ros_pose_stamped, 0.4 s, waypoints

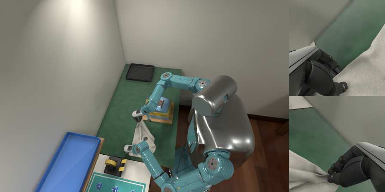R 522 -145 98, 0 -1 -100, 100 -9 0, 0, tips 15 37 125, 23 49 125, 5 49 127. L 554 82 15, -2 0 -100, -99 14 2, 21, tips 15 -29 124, 21 -65 124, 4 -66 125. Base. Camera 356 466 1195, 10 -61 -78, -99 -9 -5
right_pose: {position: {x: 0.5215, y: -0.1453, z: 0.0985}, orientation: {x: 0.737, y: 0.676, z: -0.003, w: 0.002}}
right_gripper: {position: 0.0000}
right_thumb: {thumb_x: 0.0152, thumb_y: 0.0371, thumb_z: 0.1253}
right_index: {index_x: 0.0231, index_y: 0.0491, index_z: 0.1253}
right_middle: {middle_x: 0.0047, middle_y: 0.0489, middle_z: 0.1267}
left_pose: {position: {x: 0.5541, y: 0.0815, z: 0.0150}, orientation: {x: 0.655, y: -0.756, z: -0.006, w: 0.006}}
left_gripper: {position: 0.0214}
left_thumb: {thumb_x: 0.0154, thumb_y: -0.0288, thumb_z: 0.1237}
left_index: {index_x: 0.0211, index_y: -0.0646, index_z: 0.1245}
left_middle: {middle_x: 0.0043, middle_y: -0.0660, middle_z: 0.1247}
base: {forward: 0.0000, left: 0.0000, turn_left: 0.000}

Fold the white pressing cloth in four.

right_pose: {position: {x: 0.5218, y: -0.1453, z: 0.0984}, orientation: {x: 0.737, y: 0.676, z: -0.003, w: 0.001}}
right_thumb: {thumb_x: 0.0173, thumb_y: 0.0581, thumb_z: 0.1176}
right_index: {index_x: 0.0194, index_y: 0.0383, index_z: 0.1209}
right_middle: {middle_x: 0.0049, middle_y: 0.0410, middle_z: 0.1226}
left_pose: {position: {x: 0.5544, y: 0.0818, z: 0.0118}, orientation: {x: 0.655, y: -0.755, z: -0.005, w: 0.005}}
left_gripper: {position: 0.0000}
left_thumb: {thumb_x: 0.0169, thumb_y: -0.0441, thumb_z: 0.1199}
left_index: {index_x: 0.0211, index_y: -0.0560, index_z: 0.1225}
left_middle: {middle_x: 0.0043, middle_y: -0.0605, middle_z: 0.1231}
base: {forward: 0.0000, left: -0.0001, turn_left: 0.000}
